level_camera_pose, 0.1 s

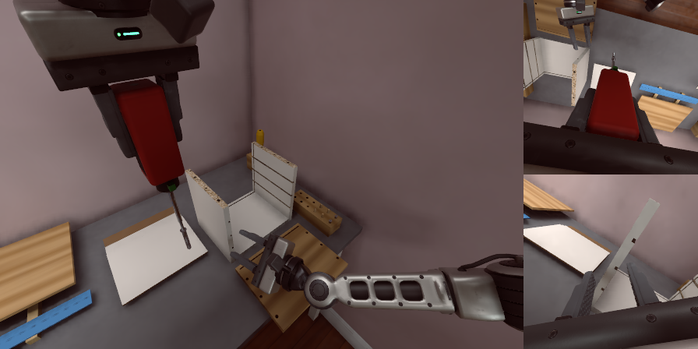R -51 464 325, -80 13 58, 38 -64 67, 45. L -124 120 225, -10 99 12, -77 0 -64, 42. Base. Head -10 38. Camera 1353, 0 61 79, 100 0 0
R487616331420513558538436567045 L469530306490599512423500436042 B500500500 E500500

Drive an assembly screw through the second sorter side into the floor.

R487619331423510562549447569045 L469530306490599512423500436032
